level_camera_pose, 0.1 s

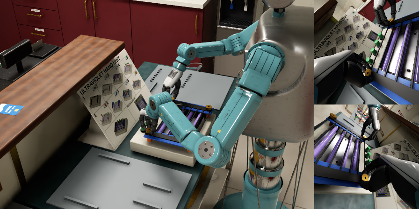R 49 956 1463, 1 100 1, -76 1 -65, 18, tips 14 31 124, 24 64 125, 6 64 125. L -49 955 1231, 0 100 -1, 56 -1 -83, 17, tips 16 -32 123, 23 -64 124, 6 -65 124. Base. Camera 1070, -1 56 83, 100 2 0
R512739616501600501424501435018t500500500i500500500m500500500 L488739558500600499556499417017t500500500i500500500m500500500 B500500500

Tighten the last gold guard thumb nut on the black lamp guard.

R512739615500600500402500481003t503514496i499492498m500494498 L488739558500600499508499400002t501481493i499510497m500509496
